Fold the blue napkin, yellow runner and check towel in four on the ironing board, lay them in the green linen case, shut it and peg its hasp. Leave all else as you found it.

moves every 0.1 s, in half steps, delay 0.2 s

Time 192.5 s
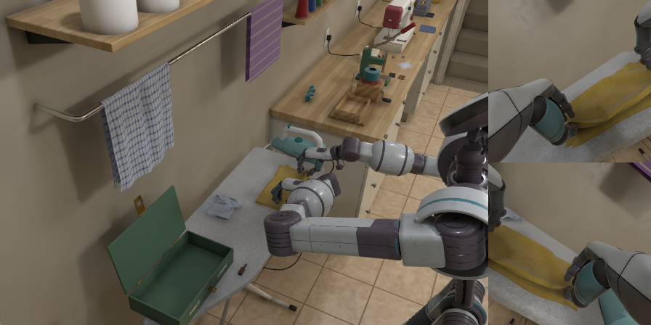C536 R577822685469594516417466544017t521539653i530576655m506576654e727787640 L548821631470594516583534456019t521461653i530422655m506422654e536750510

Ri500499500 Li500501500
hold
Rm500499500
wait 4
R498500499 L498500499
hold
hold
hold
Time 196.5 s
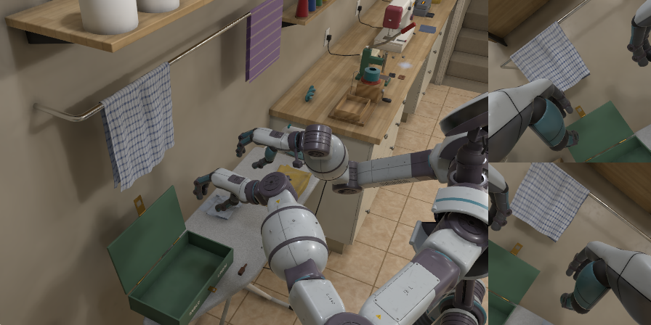C536 R507722569453585525425447539042t521527653i530589654m506589655e605774610 L480722515453585525575553460041t521473653i530411654m506411655e553702381

R442406441502500507500e438376498 L441406445502500507500
R444402458504498507500e451354525 L444404458504500507500
R445398473504498507500e462358524 L444396471504498507500
R446392486502498509500e471360519 L444390483504498507500
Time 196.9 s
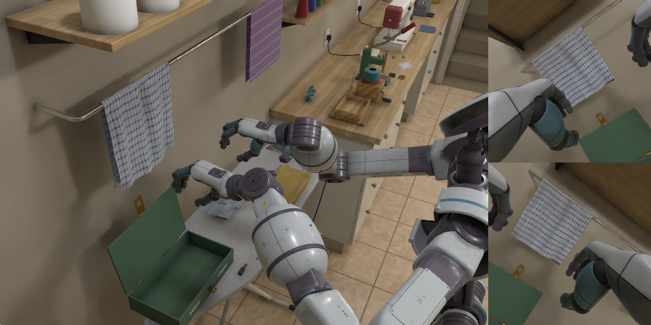C536 R496706555450582527427443538042t521527653i530589654m506589655e588754601 L469706503450583527573556461041t521473653i530411654m506411655e560701374

R445388496502498509500e480368513 L445388494504500507500
R445382509502498509500e489366516 L446382505503500509500
R447378517502498509500e494382507 L447378516503500509500
R448374528503498509500e502380507 L447374524503498509500
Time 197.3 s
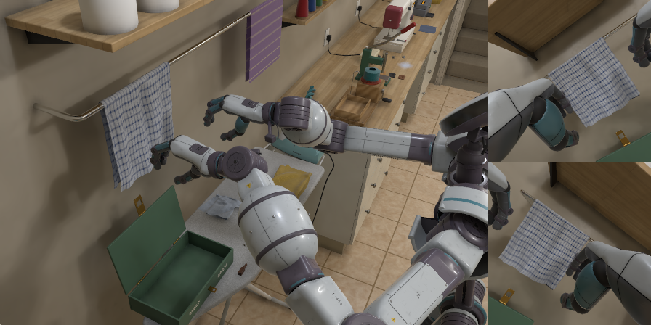C536 R483680551446579530430438536042t521527653i530589654m506589655e582724605 L455680499446579529570561463041t521473653i530411654m506411655e557697378

R447372530503498509500e506386502 L448374528505498510500
R448370533503498511500e515378500 L449374531505498510500
R449378531503498511500e516388494 L450380527503500509500
R459392525503498511500e522396496 L458394521503500509500
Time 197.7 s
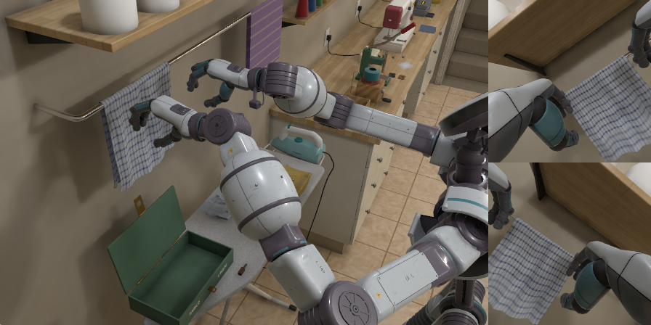C536 R472654556442575532433434534042t521527653i530589654m506589655e581698605 L444654504442575531566566465041t521473653i530411654m506411655e548687389

R469424520502498507500e516426494 L468424516504498507500
R482456511e511462499 L481458509503498505500
hold
R498500501
